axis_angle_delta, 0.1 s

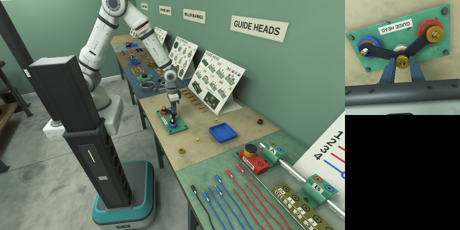R 10 -440 70, 0 -1 -100, 99 15 0, 27. Base. Camera -805 -400 637, 80 -3 -59, -8 -99 -6

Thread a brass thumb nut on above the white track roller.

position: 0.0 0.2 -0.2; rotation: 0.76 0.24 -0.61 1.0; gripper: 1.6
